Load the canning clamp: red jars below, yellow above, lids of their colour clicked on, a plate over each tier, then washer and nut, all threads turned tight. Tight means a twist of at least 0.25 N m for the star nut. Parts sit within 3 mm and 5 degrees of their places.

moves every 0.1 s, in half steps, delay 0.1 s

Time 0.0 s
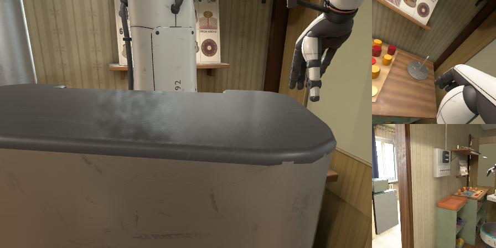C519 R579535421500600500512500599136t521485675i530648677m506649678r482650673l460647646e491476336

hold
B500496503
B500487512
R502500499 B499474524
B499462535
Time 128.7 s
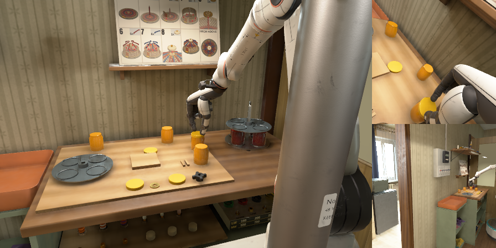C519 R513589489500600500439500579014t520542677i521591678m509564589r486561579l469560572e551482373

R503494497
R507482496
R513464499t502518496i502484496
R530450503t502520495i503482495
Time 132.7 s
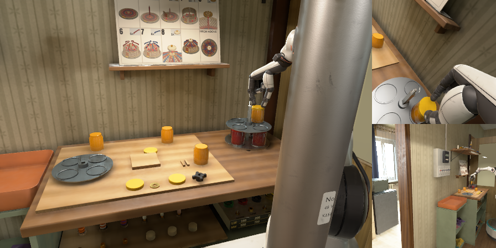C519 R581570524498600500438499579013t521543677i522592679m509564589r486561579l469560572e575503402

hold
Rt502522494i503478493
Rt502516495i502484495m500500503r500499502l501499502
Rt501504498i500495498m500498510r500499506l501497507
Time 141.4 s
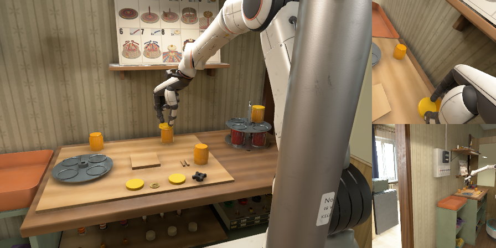C519 R484581497499600499434500575014t520541677i522590678m509564589r485561579l469560572e542487382

R565486550502532499500t502521494i503480493
R548490537502524499500
R532492525502516499500
R515494511t503521494i503480494
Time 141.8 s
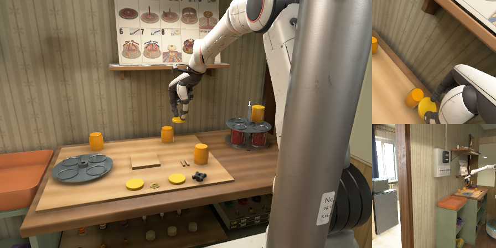C519 R494578505499600499448500585015t520541677i521590678m509564589r485561579l469560572e543487384

Rt503518495i503483495
Rt502512497i502489497
R502500499t502510498i501490498
R499500498
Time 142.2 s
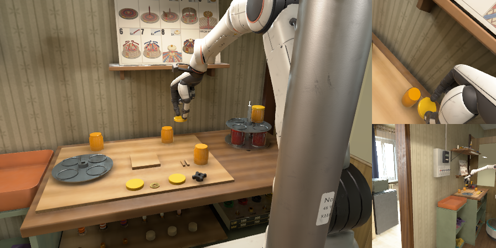C519 R495578506500600500449500586015t520541677i522590678m509564589r485561579l469560572e543488384

R484504500
R469510504
R448520508500502500500
R438526509
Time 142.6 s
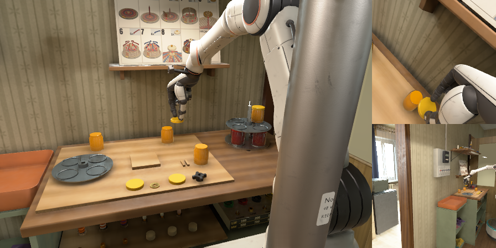C519 R488581507500600499450500586014t520542677i521590679m509564589r485561579l469560572e540490387

R449530505t502511497i502489497
R470532502t502513497i502487496
R490528501t502514496i502485495
R499522498t502513497i502487496
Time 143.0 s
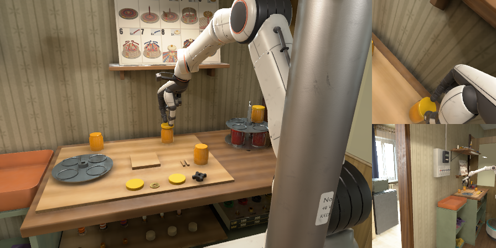C519 R481587508500600499450501587014t521542677i522590679m509564589r485561579l469560572e537493390

R502520499t501510497i501490497
R503518497
R503526497t502513497i502489497
R503530497t502515497i502487497
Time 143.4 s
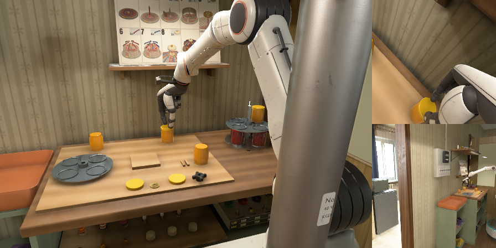C519 R480589509499600500450499587015t520540677i522589678m509564589r485561579l469560572e536493391

R502532496t502517496i502486496
Rt502519495i502484495
Rt503521495i503483495
Rt503522494i503482494
R503528495
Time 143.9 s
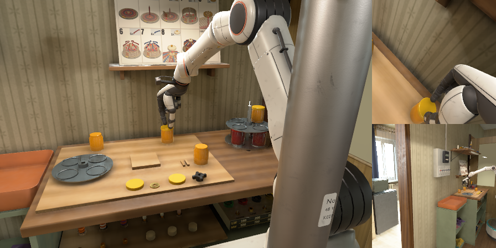C519 R480589509500600500450500587015t520540677i522588678m509564589r485561579l469560572e536493391

R503518495
R505506496
R503498497
R505490496
R511476491
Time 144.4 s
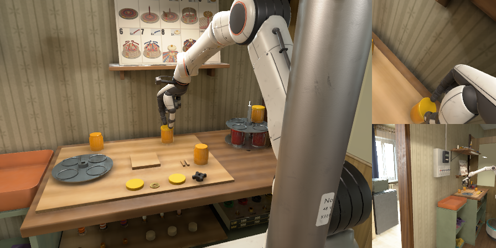C519 R480589509500600500450500587015t520540677i522589678m509564589r485561579l469560572e537493390

R521462487500502500500t503520495i503483495
R544456475500508500500t503522494i503481494
R568458465500510500500
R585460460500512500500
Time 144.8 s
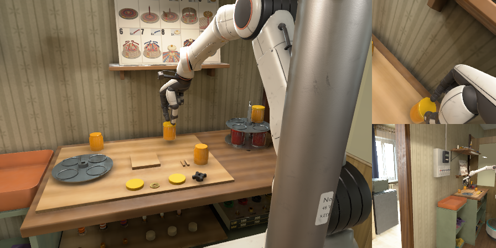C519 R485584506500600500452500588015t520541677i522589678m509564589r485561579l469560572e539489386

R592464462499514498500
R596466464499514498500
R597466468499514498500
R598466473499514498500
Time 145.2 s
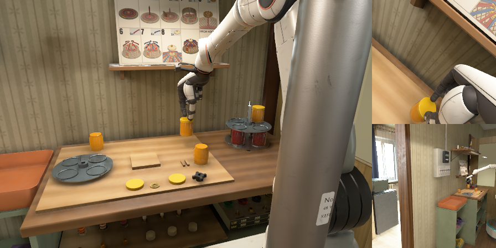C519 R507575497499600501462499593015t520541677i522589678m509564589r485561579l469560572e549481370

R602466477497516497500
R602464483497516497500
R600466490499514498500
R602470496499514498500
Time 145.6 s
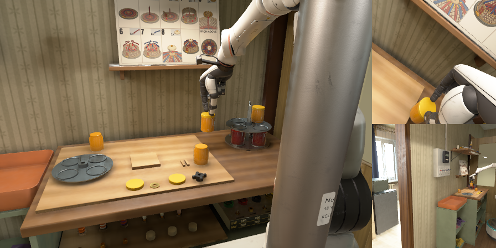C519 R528568493499600500473499596015t520541677i522589678m509564589r485561579l469560572e553478362

R603476500499516498500
R604482507499516498500
R606486511499514498500
R606488519499516498500
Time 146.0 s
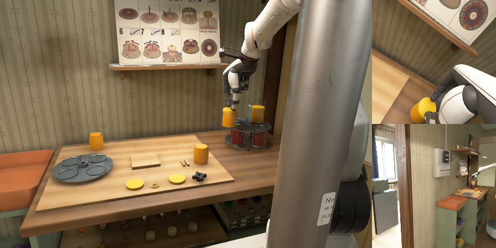C519 R550564493499600500485500599015t520541677i522589678m509564589r485561579l469560572e557478361

R602490523499516498500
R595490526500514497500
R586490526500512497500
R564492521500510497500
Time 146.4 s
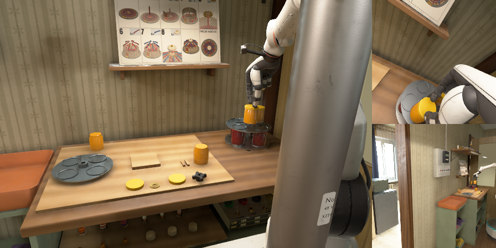C519 R572562499499600499495501600015t520541677i522589678m509564589r485561579l469560572e560480367

R544492514
R518496505502504499500
R506496500502502499500
hold
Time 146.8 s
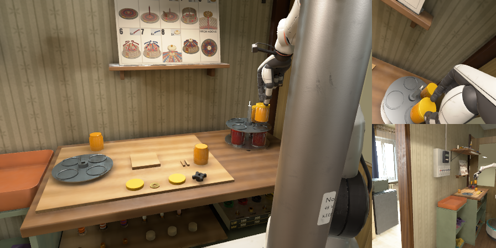C519 R580562502499600499500501600015t520541677i522589678m509564589r485561579l469560572e562481370

hold
hold
hold
R497496497
hold
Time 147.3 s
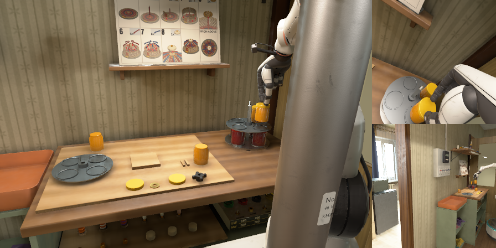C519 R580562502500600500500500600015t520541677i522589678m509564589r485561579l469560572e562481370

R499496496
hold
hold
R499510498
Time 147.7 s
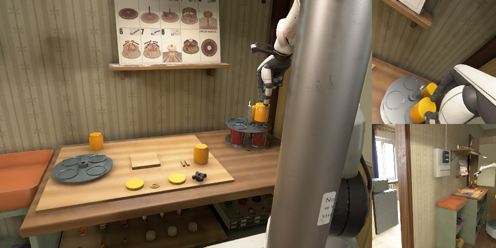C519 R579562502500600500500500600015t520541677i522589678m509564589r485561579l469560572e562481370

R499524498
R500532497
R500530497501500502500
R500522497
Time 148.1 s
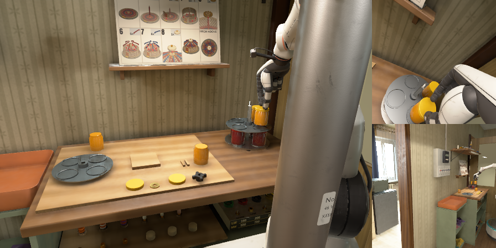C519 R579567502499600500500500600015t520541677i522589678m509564589r485561579l469560572e562481371

R499514496
hold
hold
R499498498
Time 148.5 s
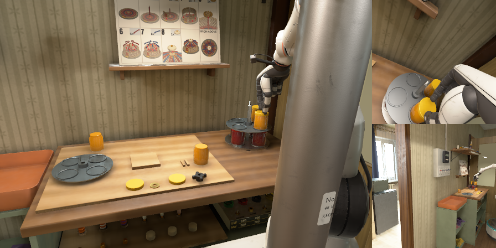C519 R579570502499600500500500600015t520541677i522589678m509564589r485561579l469560572e562481371

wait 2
R500498497
R500500497t503519495i503483495m500499501r500500501l501499501
Rt502510497i501492497m500497505r501497504l501498505
Rt501501499i500502499m500500509r500499507l501497509
Rt501497500i499505500m500499509r500498508l501498507
Rt501496500i499505500m500500506
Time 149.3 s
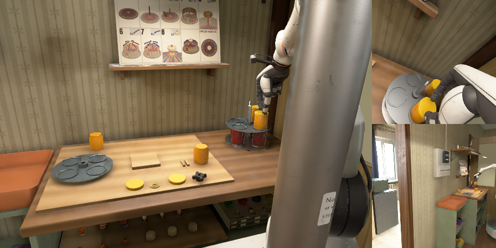C519 R579570502499600500500500600014t520541676i522591678m509562596r486559585l469557579e562481371

Ri499505501m500500503r500500503l500500502
Rt501497500i500501500m500500503r500500503l500500502
R500498497t501497501m500500503r500500503l500500502
Rm500500503r500500503l501500502
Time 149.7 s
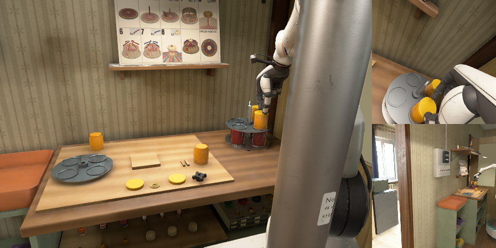C519 R579570502499600500500500600020t521538676i521596678m509562601r486558591l469556582e562481371

Rm500500503r500499502
R499496498m500500503r500499502l501499501
R499492498l501499501
R496484495t500501500
R491474489
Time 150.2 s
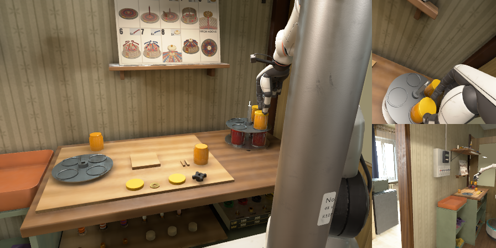C519 R579570502499600500500500600021t522536677i522596678m509561605r486557594l470556584e562481371

R473474475500504500500
R452482457500506500500
R435494440500508500500t500501500
R425500433499510498500
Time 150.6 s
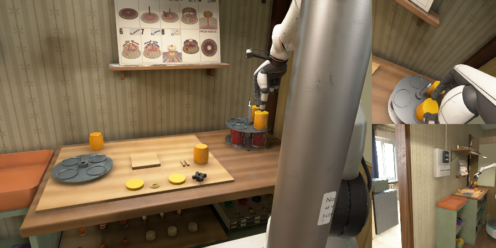C519 R571566495499600500503500600020t522537677i522596678m509561605r486557594l470555585e558478361

R420510429499510498500
R420520429500510500500
R422524432498510501500
R422526432497510500500
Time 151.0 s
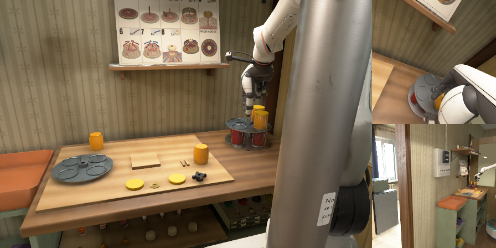C519 R555569480499600501511499599019t522538677i522596678m509561605r486557594l470555585e555476345

R422526432497510500500
R421528431498510501500
R424526434498508501500
R424528434497508503500
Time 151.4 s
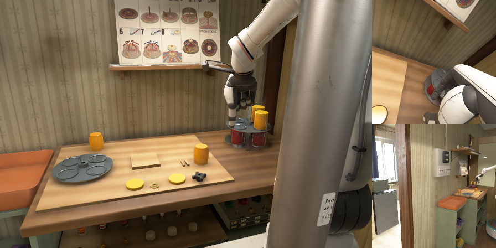C519 R538575465500600501519499598019t522538677i522596678m509561605r486557594l470555585e557476335

R421528431497510503500
R421528431497510503500
R422528432496510501500
R422530432496510501500
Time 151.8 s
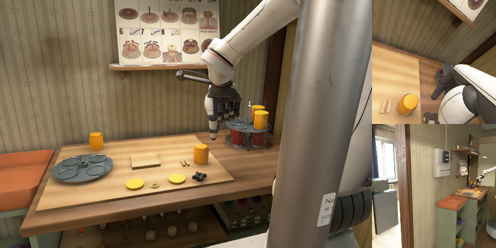C519 R521581450500600501526499596019t522538677i522596678m509561605r486557594l470555585e560477332

R424534434498510501500
R425540435497510503500
R429548440496508501500
R437552446496508501500
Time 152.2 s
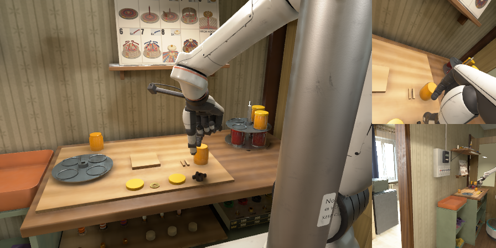C519 R505588436500600501534499594019t522538677i522596678m509561605r486557594l470555585e560476337

R448548455496506501500
R465534469497504503500
R481520482
R493508492
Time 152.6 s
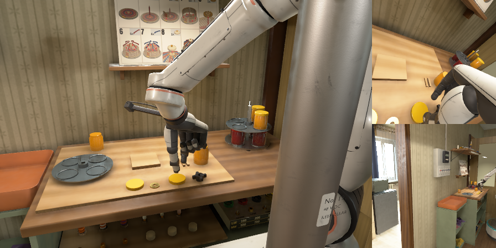C519 R496597428501600501538499593019t522538677i522596678m509561605r486557594l470555585e555476341

hold
hold
hold
hold
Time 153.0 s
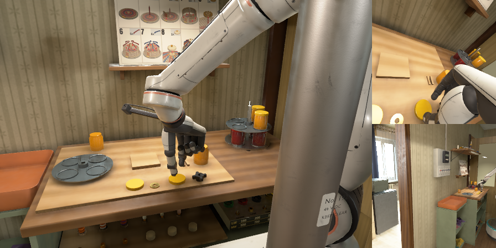C519 R495598427500600500538500593019t522538677i522596678m509561605r486557594l470555585e554476342

hold
R504500502
hold
hold
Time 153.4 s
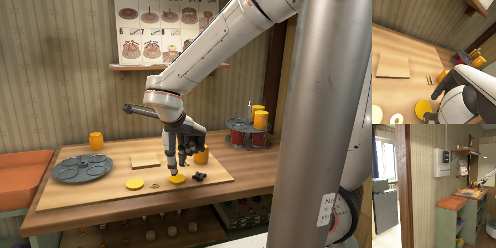C519 R495598427500600500538500593019t522538677i522596678m509561605r486557594l470555585e554476342

hold
R500516500
R498534501497502500500
R500536500
R502526499500500500500
